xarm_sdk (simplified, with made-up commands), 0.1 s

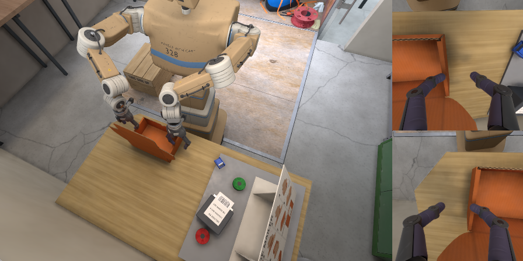R 455 -199 956, -1 -10 -99, 13 99 -10, 49, tips 0 -33 146, 0 32 146. L 490 84 956, 20 7 -98, 12 99 10, 49, tips 0 33 146, 0 -32 146. Base. Camera 795 301 1833, -41 -16 -90, -29 96 -4
right.set_servo_cartesian([455.2, -198.6, 956.4, -174.0, 0.1, 172.3])
right.set_gripper_position(332)
right.move_thumb(0.0, -33.5, 145.9)
right.move_index(0.0, 32.3, 146.1)
left.set_servo_cartesian([490.0, 83.8, 956.0, 174.2, 11.1, 172.0])
left.set_gripper_position(329)
left.move_thumb(0.0, 33.3, 146.2)
left.move_index(0.0, -32.1, 145.7)
base.move(0.0, 0.0, 0.0)

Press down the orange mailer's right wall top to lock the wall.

right.set_servo_cartesian([454.9, -199.3, 946.6, -173.8, 0.2, 172.2])
right.set_gripper_position(335)
right.move_thumb(0.0, -34.2, 145.7)
right.move_index(0.0, 32.7, 146.6)
left.set_servo_cartesian([488.6, 84.5, 946.2, 174.1, 11.0, 172.0])
left.set_gripper_position(337)
left.move_index(0.0, -32.7, 146.4)
base.move(0.1, -0.2, 0.0)
